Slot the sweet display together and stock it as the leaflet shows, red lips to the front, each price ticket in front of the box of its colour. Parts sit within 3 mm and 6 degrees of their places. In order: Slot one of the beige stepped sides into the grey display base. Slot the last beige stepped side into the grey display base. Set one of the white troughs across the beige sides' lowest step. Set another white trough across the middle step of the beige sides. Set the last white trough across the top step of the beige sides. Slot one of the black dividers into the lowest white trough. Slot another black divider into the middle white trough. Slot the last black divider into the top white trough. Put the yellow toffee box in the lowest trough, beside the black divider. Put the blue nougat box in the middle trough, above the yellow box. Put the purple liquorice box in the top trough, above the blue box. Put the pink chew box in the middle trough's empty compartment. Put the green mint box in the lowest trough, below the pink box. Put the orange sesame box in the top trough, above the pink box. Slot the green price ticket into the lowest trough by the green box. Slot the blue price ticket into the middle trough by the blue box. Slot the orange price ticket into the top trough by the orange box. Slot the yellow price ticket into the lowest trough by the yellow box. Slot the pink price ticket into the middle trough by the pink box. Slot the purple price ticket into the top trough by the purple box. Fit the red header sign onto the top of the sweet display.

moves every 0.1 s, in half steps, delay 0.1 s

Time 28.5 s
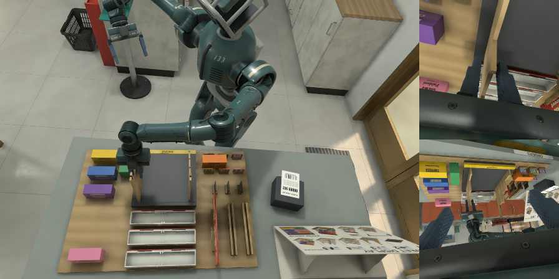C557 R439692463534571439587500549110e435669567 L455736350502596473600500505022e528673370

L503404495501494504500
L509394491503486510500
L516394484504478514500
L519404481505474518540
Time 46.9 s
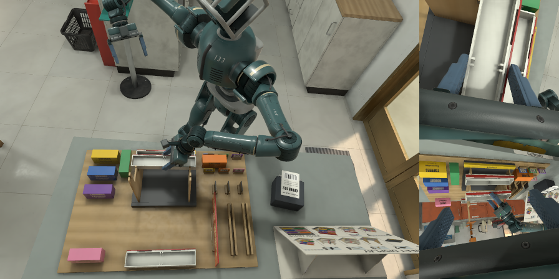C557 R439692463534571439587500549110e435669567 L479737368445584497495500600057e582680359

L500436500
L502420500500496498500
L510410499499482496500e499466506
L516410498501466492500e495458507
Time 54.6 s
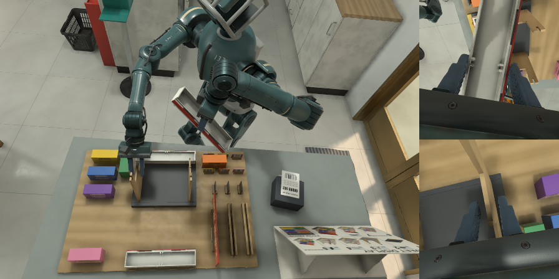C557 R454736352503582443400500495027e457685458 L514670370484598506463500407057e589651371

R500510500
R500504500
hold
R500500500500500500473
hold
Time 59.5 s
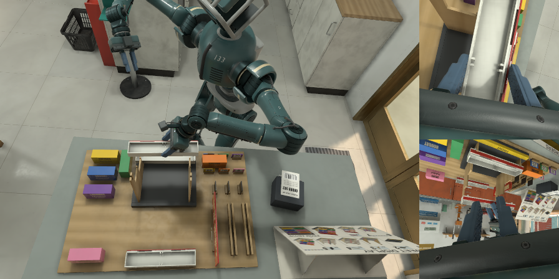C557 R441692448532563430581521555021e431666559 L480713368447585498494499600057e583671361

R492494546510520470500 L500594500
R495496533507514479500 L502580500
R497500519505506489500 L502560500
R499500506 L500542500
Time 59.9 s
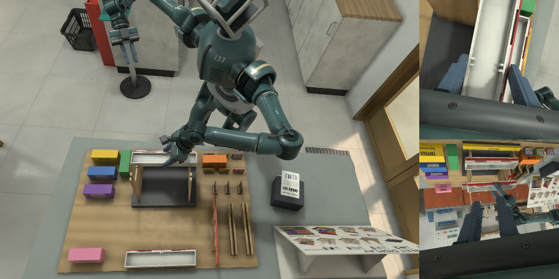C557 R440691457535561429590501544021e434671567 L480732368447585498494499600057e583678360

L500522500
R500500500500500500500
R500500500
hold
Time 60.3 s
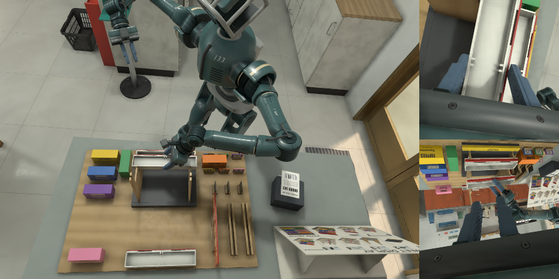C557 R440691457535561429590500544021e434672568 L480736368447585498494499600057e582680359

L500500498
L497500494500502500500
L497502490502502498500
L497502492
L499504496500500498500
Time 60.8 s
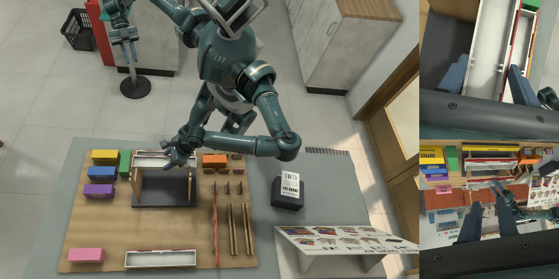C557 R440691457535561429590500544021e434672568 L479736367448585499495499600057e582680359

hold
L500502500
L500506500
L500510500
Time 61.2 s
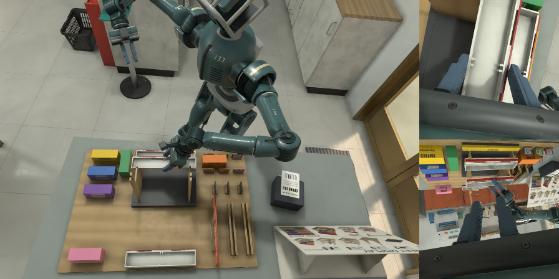C557 R440691457535561429590500544021e434672568 L479737367448586499495499600057e581680359

L500510500
L500510500
L500508500
hold
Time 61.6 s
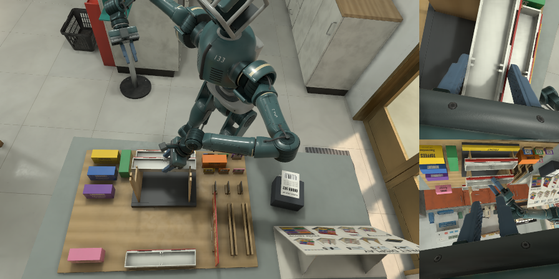C557 R440691457535561429590500544021e434672568 L479739367448586499495499600057e581680359

hold
L500502500500500500510
L500502500500500500508
hold
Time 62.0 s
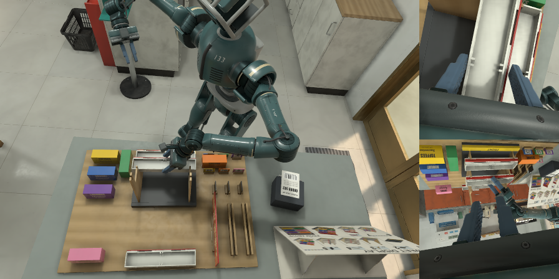C557 R440691457535561429590500544021e434672568 L479740367448586499495498600065e581680359

hold
L500490500
L500472500
L500454500e505480503
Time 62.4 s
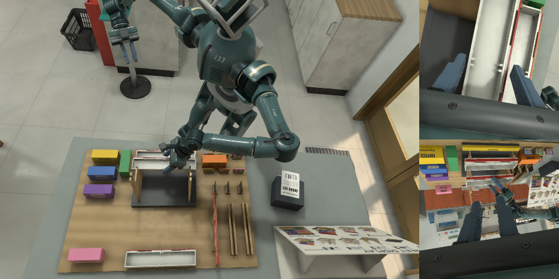C557 R440691457535561429590500544021e434672568 L479738367448586499495499600065e581680359

L500444500
L500446500
L500454500
L500470500
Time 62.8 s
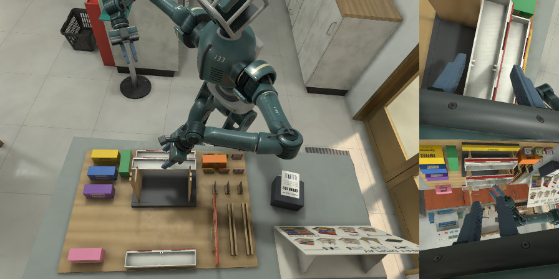C557 R440691457535561429590500544021e434672568 L479728367448586499495499600065e582677360

L500486500
hold
hold
hold
B506495493
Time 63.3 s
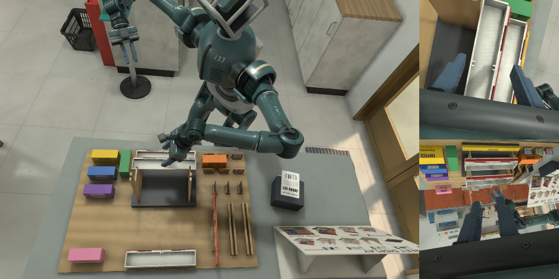C557 R440691457535561429590500544021e434672568 L479725367448586499495499600065e582676360

B516486480
B526477468
B530473463
B528475465
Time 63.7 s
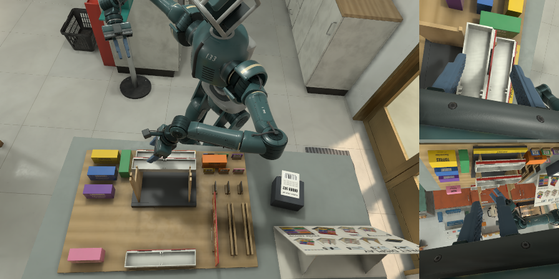C557 R428691464530562427592500539021e431672574 L462725371448586502502499600065e568676358

B521482474
B511491487
B509494490
B517489481
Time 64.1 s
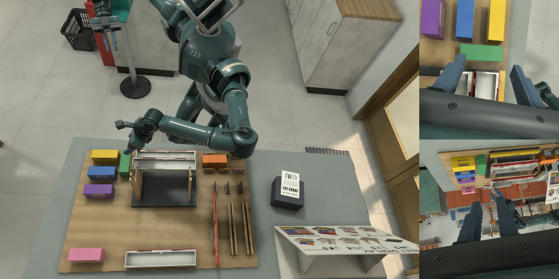C557 R416691472526561425595500533021e426672583 L444725378449586505508499600065e545676357

B529480468
B536475462
L492502503 B533477465
B522485476
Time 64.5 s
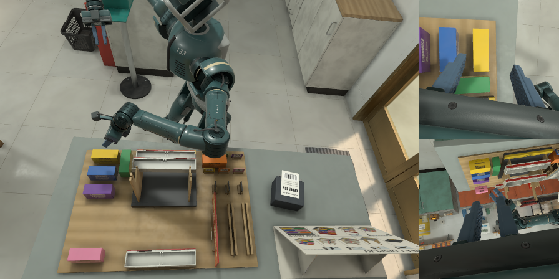C557 R401691483519561423597500524021e421672591 L419725386450586510517499599065e523676357

hold
hold
hold
hold
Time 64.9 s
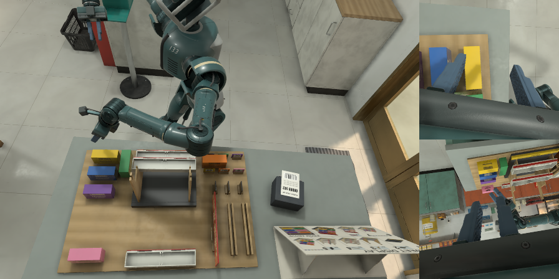C557 R397691487516561423598500521021e419672595 L413725389450586511520499598065e510676357

hold
hold
hold
L513492480500498500503
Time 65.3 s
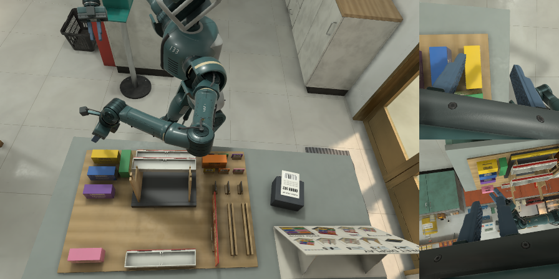C557 R397691487516561423598500521021e419672595 L413725389450586511520499598065e511676357

L528482458
L543470437500496500500
L554464424500494500500
L558460415500494500500
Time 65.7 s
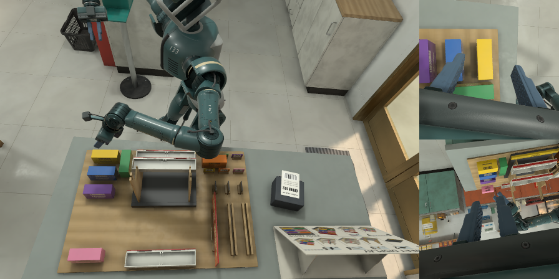C557 R397691487516561423598500521021e419672595 L419720380449586510518499598068e518678357

L560460411500494500500
L561458408498494500500
L563458406498494500500
L563458408500494500500
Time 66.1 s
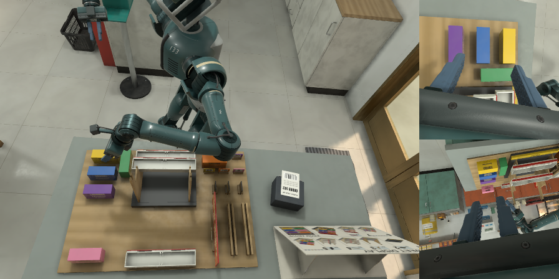C557 R397691487516561423598500521021e419672595 L432712361448585508513499599068e532682358

L561458408500494500500
L561460408500492498500
L561464408498492498500
L563478406498494500500
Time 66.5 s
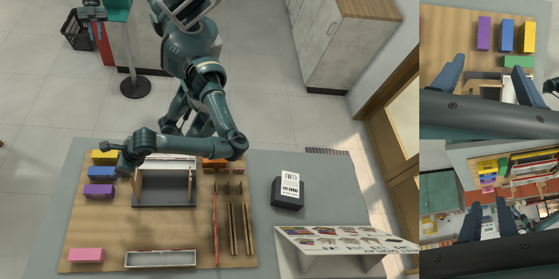C557 R397691487516561423598500521021e419672595 L445703341448585505508499600068e539685360

L563498404498494500500
L560528411500494500500
L553554420500494500500
L548574426500494500500
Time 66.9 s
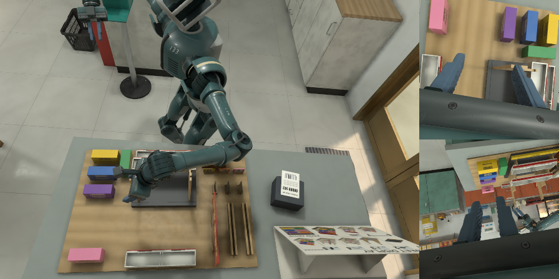C557 R397691487516561423598500521021e419672595 L458705322448585503505499600068e542687361

L543584433498494498500
L541588435498494498500
L541590435498494500500
L543590435
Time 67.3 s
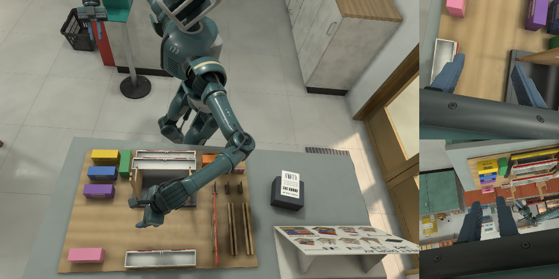C557 R397691487516561423598500521021e419672595 L468722308448586501501500600068e546690362

L543590435498496500500
L541588437500494500500
L538586440500494500500
Re502500500 L536578444e451494485
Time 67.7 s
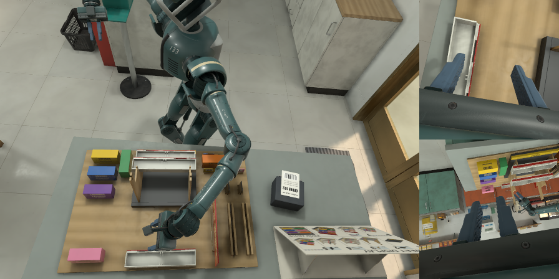C557 R397691487516561423598500521021e419672595 L477741295448585499497500600068e543690361

L531566451498496500500
L526548456
L520542471
L508524485
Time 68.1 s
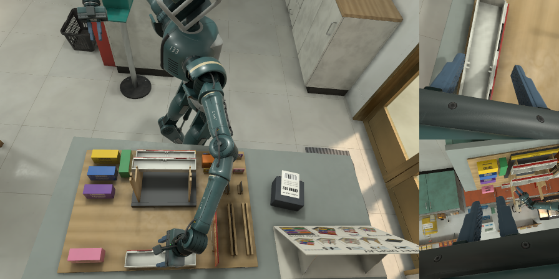C557 R397691487516561423598500521021e419672595 L483754285448585497495500600068e532690358

hold
hold
L500500500500498500500
hold
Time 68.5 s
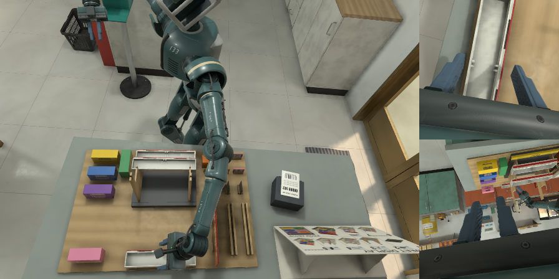C557 R397691487516561423598500521021e419672595 L484756284448585497495500600068e527691357

hold
L502508500
L502520500
L502534500
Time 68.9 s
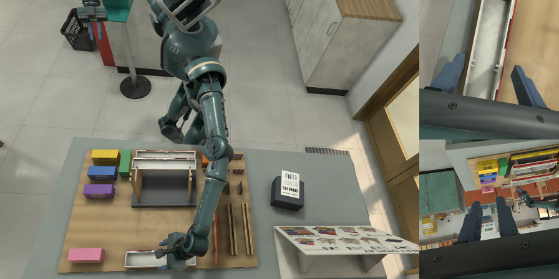C557 R397691487516561423598500521021e419672595 L484757284448585497495500600068e527692357

L500542500
L500536500
L498526500
hold
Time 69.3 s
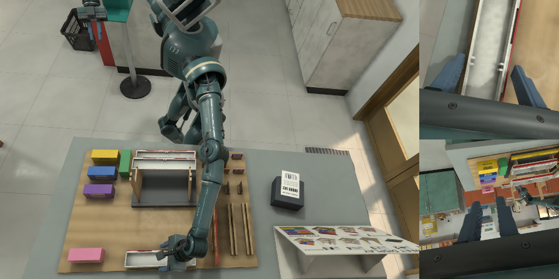C557 R397691486516561423598500521021e419672595 L484765284448585497495500600068e524696357

L500504500
hold
L500500500500500500460
L500500500500500500460
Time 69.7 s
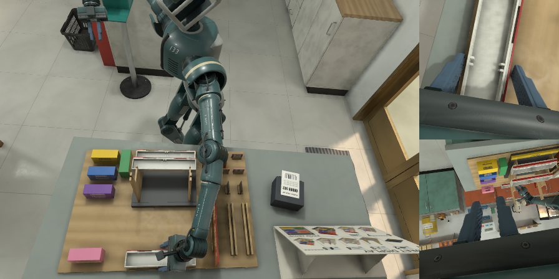C557 R397691487516561423598500521021e419672595 L484766284448585497495500600067e523697357

L500500500500500500460
L500500500500500500490
L500500500500500500490
L500500500500500500490
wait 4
L500482500
L498462500
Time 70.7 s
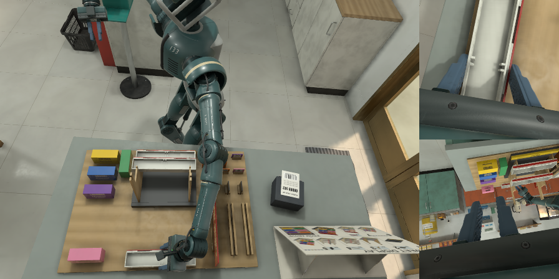C557 R397691487516561423598500521021e419672595 L484766284448585497495500600057e523697357

L493438509500502500500
L485422522500506500500
L472410541500510500500
L461408554500512500500
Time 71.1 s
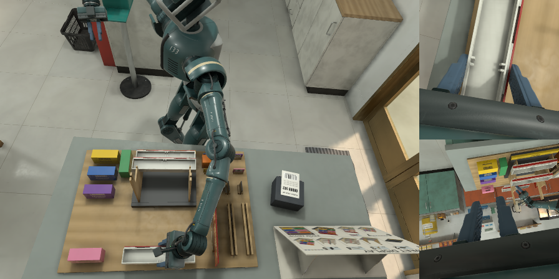C557 R397691486516561423598500521021e419672595 L483755286448585498496500600057e531690357

L456408559500514500500
L456410561500516500500
L455412563500516500500
L453414565502516500500
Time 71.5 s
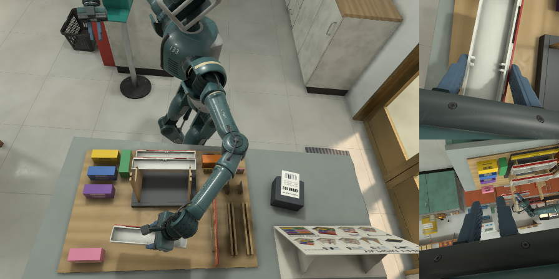C557 R397691487516561423598500521021e419672595 L474735298448585502506501600057e541689360

L451414566502516500500
L451414566500518500500
L451414564500516502500
L451416566502516502500
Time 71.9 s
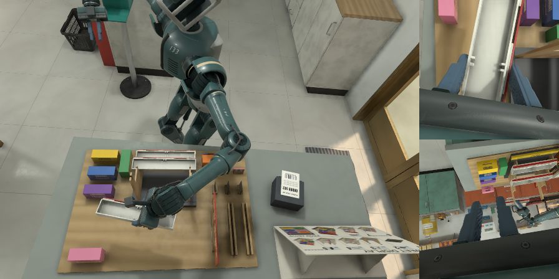C557 R397691486516561423598500521021e419672595 L463717311449586508517501598057e541687360

L448424570502518500500
L444438575500520500500
L437462582500520500500
L432482589500522500500e475478498
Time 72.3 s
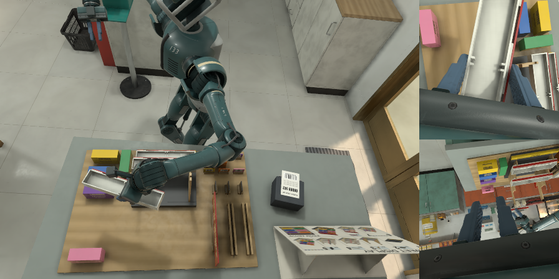C557 R397691487516561423598500521021e419672595 L452701326450585515530501595057e535683359

L429492595500524502500
L429494595500524502500
L429498595502522500500
L431500593502522500500
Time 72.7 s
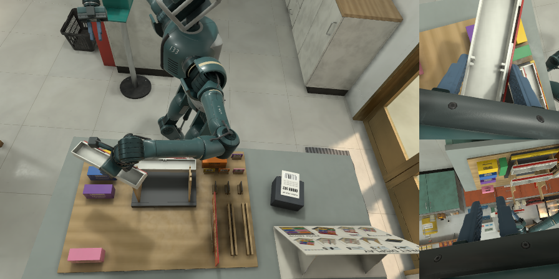C557 R397691487516561423598500521021e419672595 L438699345453585523545501589057e529678358

L431502595500524502500
L431502595500524502500e444470502
L429502595500524500500
L429500593500522500500
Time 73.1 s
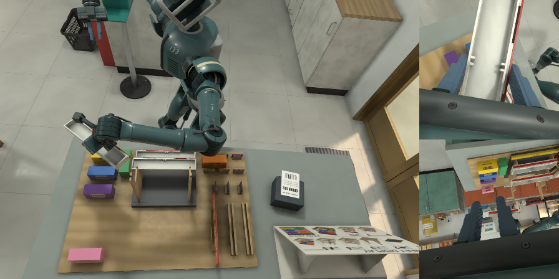C557 R397691486516562423598500521021e419672595 L423699365458585531559500581057e517674357

L431504593500522502500
L431502593502524502500
L431502593500524500500
L431502593500522500500e413480529
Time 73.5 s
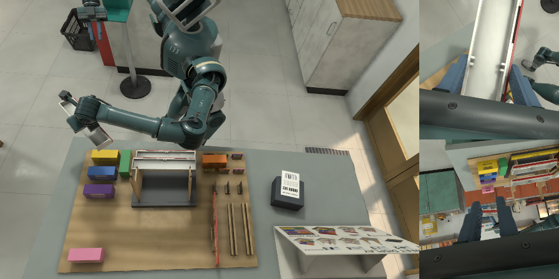C557 R397691486516562423598500521021e419672595 L408700385463585538572500569057e501669360

L433504593500522502500e416482534
L436504588500522502500
L442502577500518502500
L453500563502514502500
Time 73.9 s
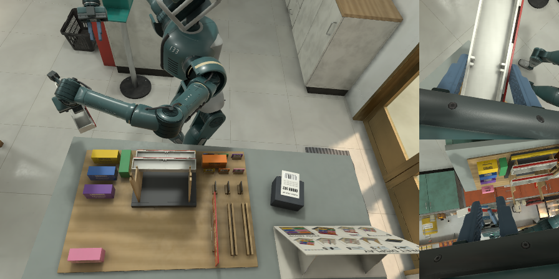C557 R397691487516562423598500521021e419672595 L394701404470585543583501556057e483666367

L464500548502512500500
L475502534500508500500
L487502520
L495500507500502502500
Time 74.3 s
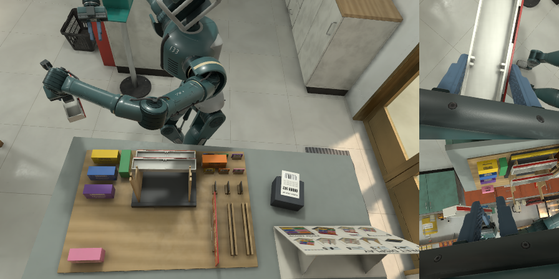C557 R397691487516561423598500521021e419672595 L385701415474585546587500549057e472666373

hold
hold
B500500501
B502499509
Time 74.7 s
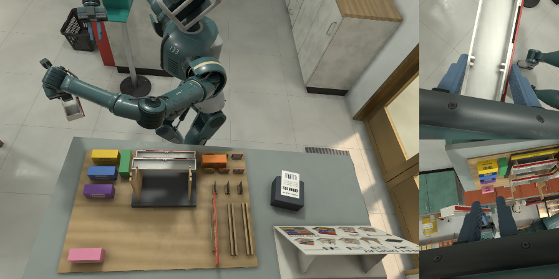C557 R397691486516561423598500521021e419672595 L385701416474585546588501548057e471666374

B505497524
B509494542
B512492556
B514491565
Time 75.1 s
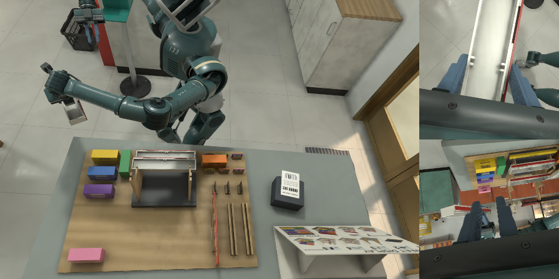C557 R395691480521561424596500527021e410672590 L388701409471585544585501553057e477666372

B515491569
B515491568
B513492561
B510494549
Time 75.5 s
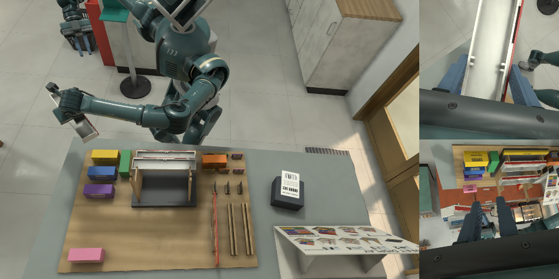C557 R392691460536562430589500546021e385672570 L399701388463585538573501569057e493666370

B507496534
L502498502 B504498517
B502498510
B502496519
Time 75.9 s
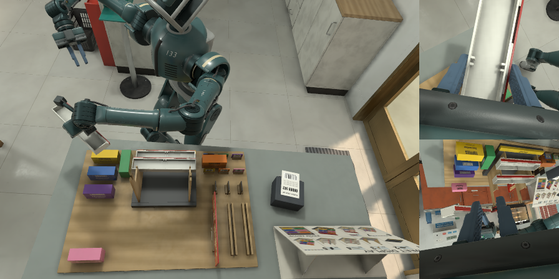C557 R392691448543562434584500555021e373672558 L407701378459585534565501576057e503666370

B505493537
B508490553
B510487564
B510486569
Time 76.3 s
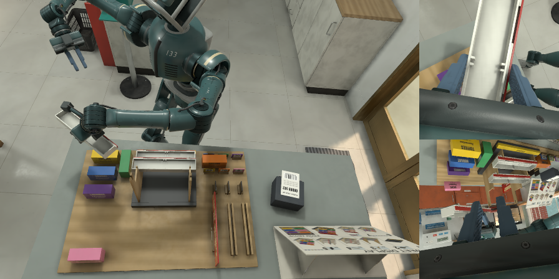C557 R394691440549561438578500563021e365672547 L415701371456585530557501582057e511666372

B510487570
B509488565
B508489555
B506492541
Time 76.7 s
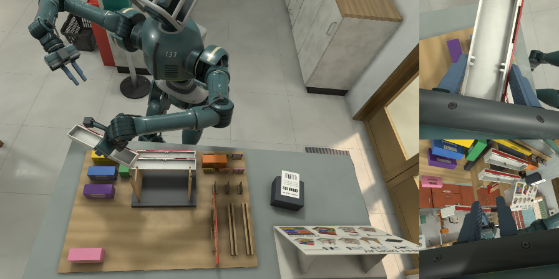C557 R399691422561562450564500577021e349672521 L433701359451585520540501592057e527666380

L498498502500500498500 B504495525
B501498512
B501497514
B501493528
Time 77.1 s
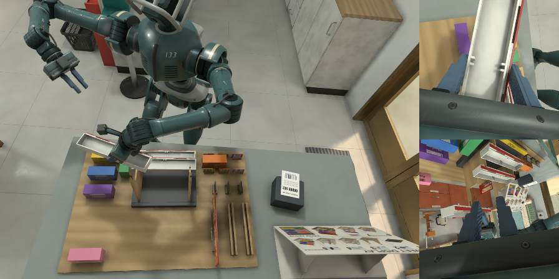C557 R402691415565562455557500582021e344672509 L441701355450585516531500595057e533666384

B503488546
B504484559
L500500500 B505483567
B505482569
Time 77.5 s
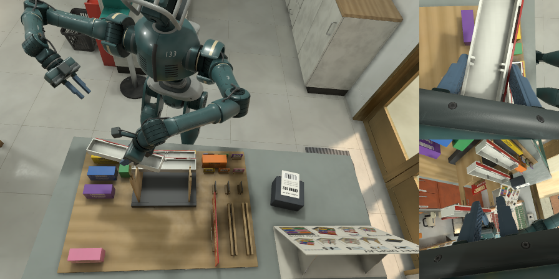C557 R407691408570561463547500588021e338672494 L453701353449585510520501598057e541666392

B504483566
B503486557
B503489544
B502493527
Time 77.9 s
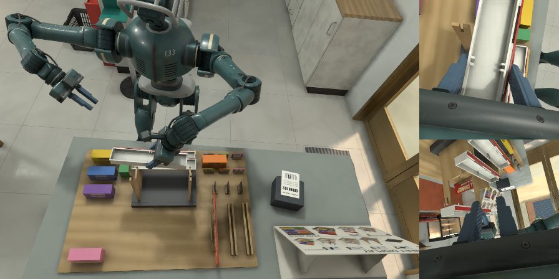C557 R417691397575561477529500596021e333672469 L473701351448585500501501600057e551666407

hold
hold
hold
hold
